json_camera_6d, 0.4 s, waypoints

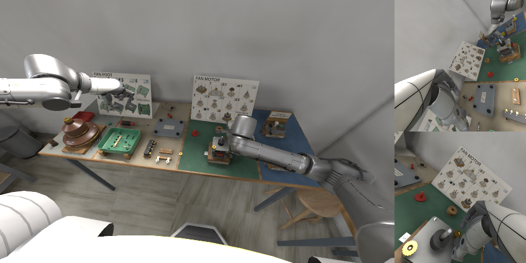R 165 33 705, 0 65 76, 10 -75 65, 12, tips 16 30 123, 18 71 124, 6 47 80, -11 43 71. L -315 -115 566, -4 43 90, -78 55 -30, 21, tips 16 -25 122, 17 -77 124, 7 -47 80, -11 -44 71. Base. Head 7 49. Camera 680, 0 -66 -75
{"right": {"position": [0.165, 0.033, 0.705], "rotation": [-0.995, -0.073, 0.066, 0.098, -0.754, 0.649], "gripper": 0.012, "thumb": [0.016, 0.030, 0.123], "index": [0.018, 0.071, 0.124], "middle": [0.006, 0.047, 0.080], "ring": [-0.011, 0.043, 0.071]}, "left": {"position": [-0.315, -0.115, 0.566], "rotation": [0.629, 0.714, -0.307, -0.776, 0.555, -0.299], "gripper": 0.021, "thumb": [0.016, -0.025, 0.122], "index": [0.017, -0.077, 0.124], "middle": [0.007, -0.047, 0.080], "ring": [-0.011, -0.044, 0.071]}, "base": [0.000, 0.000, 0.000], "head": [0.129, 0.850]}

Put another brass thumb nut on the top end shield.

{"right": {"position": [0.165, 0.016, 0.686], "rotation": [-0.996, -0.070, 0.055, 0.089, -0.751, 0.654], "gripper": 0.013, "thumb": [0.016, 0.030, 0.122], "index": [0.018, 0.071, 0.123], "middle": [0.006, 0.047, 0.080], "ring": [-0.011, 0.043, 0.071]}, "left": {"position": [-0.315, -0.115, 0.566], "rotation": [0.620, 0.716, -0.320, -0.783, 0.545, -0.299], "gripper": 0.021, "thumb": [0.015, -0.025, 0.122], "index": [0.017, -0.076, 0.124], "middle": [0.007, -0.047, 0.080], "ring": [-0.011, -0.044, 0.071]}, "base": [0.000, 0.000, 0.000], "head": [0.129, 0.850]}
